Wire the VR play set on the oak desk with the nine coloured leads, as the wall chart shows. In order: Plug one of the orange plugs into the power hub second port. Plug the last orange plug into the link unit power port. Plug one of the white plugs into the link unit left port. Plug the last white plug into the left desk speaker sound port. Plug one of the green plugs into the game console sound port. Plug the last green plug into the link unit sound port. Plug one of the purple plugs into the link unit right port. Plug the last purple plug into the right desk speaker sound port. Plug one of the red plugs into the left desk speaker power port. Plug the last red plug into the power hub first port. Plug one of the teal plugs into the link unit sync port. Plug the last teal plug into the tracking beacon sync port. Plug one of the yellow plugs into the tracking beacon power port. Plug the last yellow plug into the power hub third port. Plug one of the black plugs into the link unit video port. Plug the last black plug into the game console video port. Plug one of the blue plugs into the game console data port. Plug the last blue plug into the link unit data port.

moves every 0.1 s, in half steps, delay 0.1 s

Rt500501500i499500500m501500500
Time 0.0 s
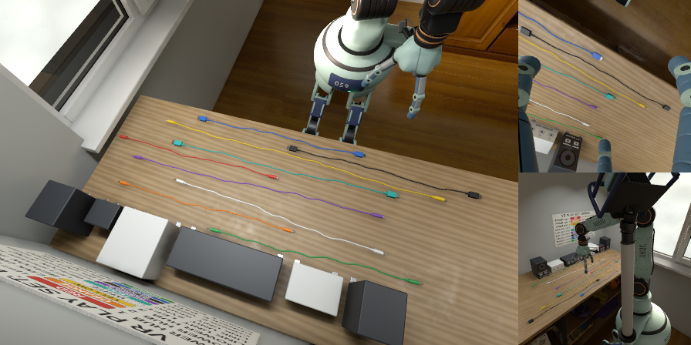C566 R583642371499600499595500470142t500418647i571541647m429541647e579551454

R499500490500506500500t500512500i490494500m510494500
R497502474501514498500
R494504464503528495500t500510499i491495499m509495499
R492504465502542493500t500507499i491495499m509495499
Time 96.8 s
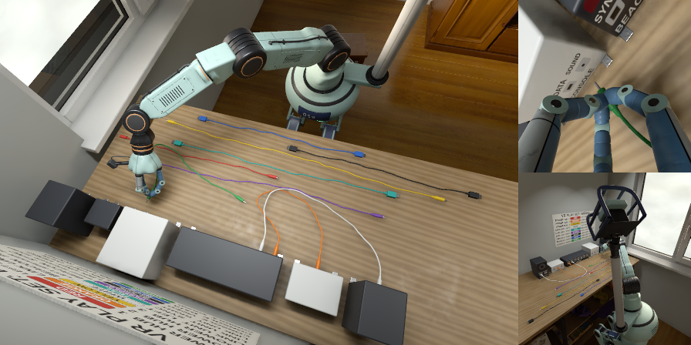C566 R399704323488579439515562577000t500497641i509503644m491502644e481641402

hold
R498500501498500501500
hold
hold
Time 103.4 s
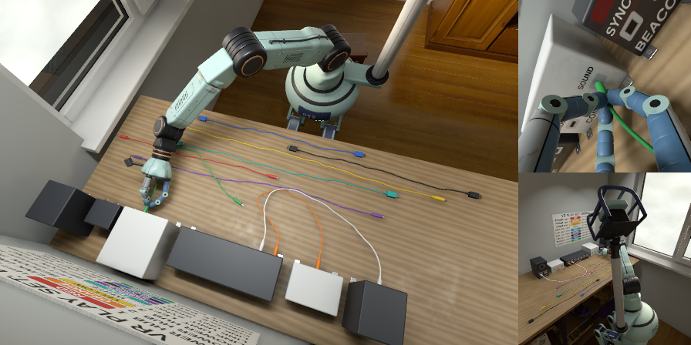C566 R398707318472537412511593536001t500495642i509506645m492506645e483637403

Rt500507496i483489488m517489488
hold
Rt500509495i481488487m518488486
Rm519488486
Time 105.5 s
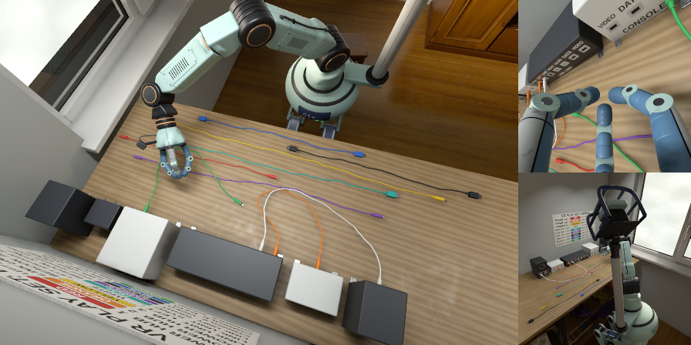C566 R432693338525562425470578554011t500486645i511506645m489507645e491619412

R604498478527436507500t500504498i494497497m506496497
R600508465527438507500t500497502i504502503m495503503
R580530460523448506500
R558548463518458505500
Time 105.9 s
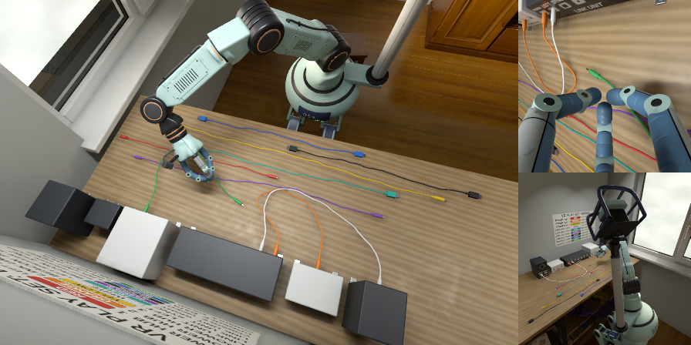C566 R453696333548575454443566549012t500485646i512507645m488507646e495622403

R536556473509474504500m498501501
R520554484
R509534495
hold
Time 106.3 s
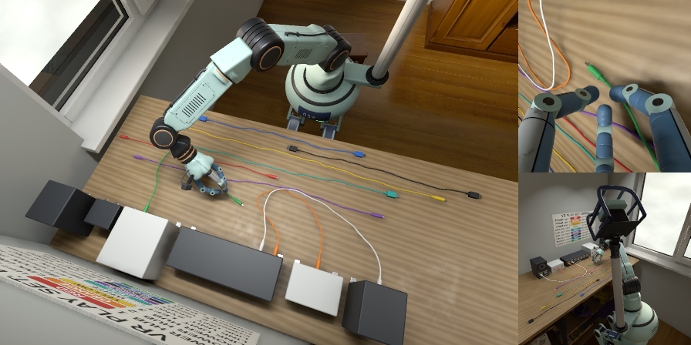C566 R459706329551578463437563545015t500484646i513507646m486508646e494627398

hold
hold
R510502493
R523504485502502499500
R530506481
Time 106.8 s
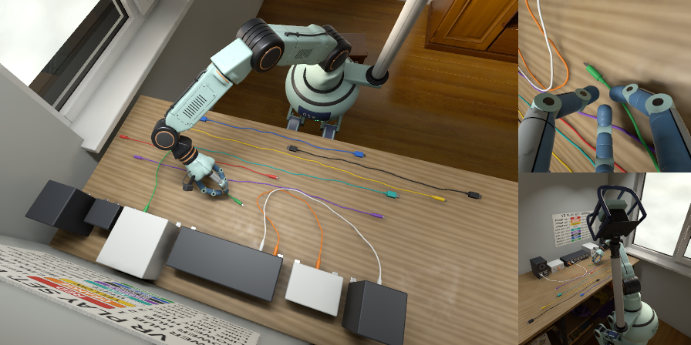C566 R460707328551578463437563545015t500484646i513507646m486508646e495626397

R532510480
R532516480
R526518482500502500500
R519520488
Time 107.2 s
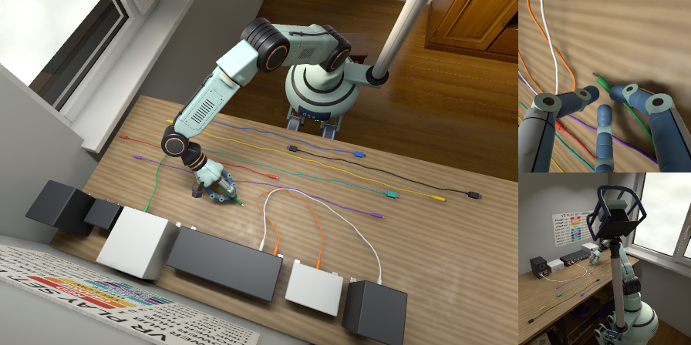C566 R467709324551578463437563546015t500484646i513507646m486508646e498625395

R512522492
R505520496
R501514498
R500506500
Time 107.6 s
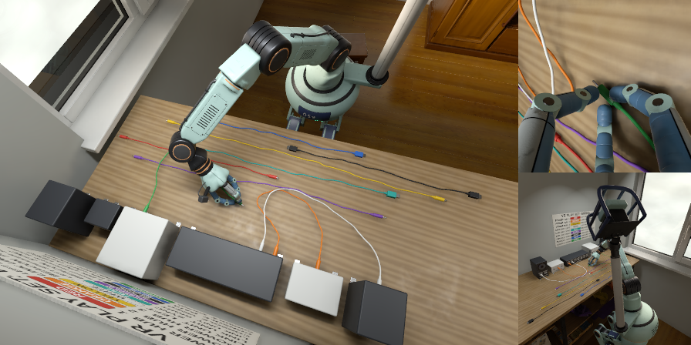C566 R469714323551578463438563546015t500484646i513507646m486507646e498626394

R500504500
Ri501502501m500502501
hold
Ri500502501
Rt500504498i495499498m505499498
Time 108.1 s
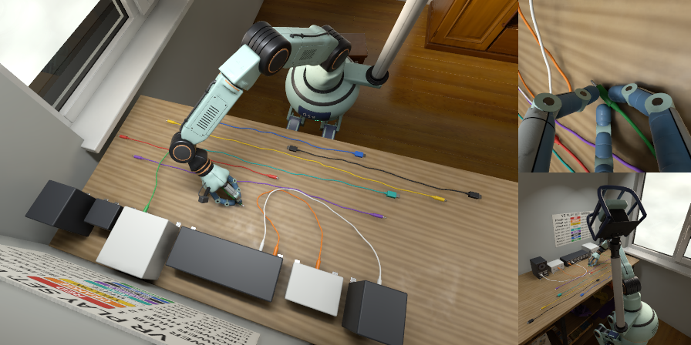C566 R469714323551578463438563546014t500484646i513506646m487506646e498626394

Rt500510496i489495494m511495494
Rt500517491i479489486m521489486
Rt500523485i470484475m530484475
Rt500520486i469485474m531485474
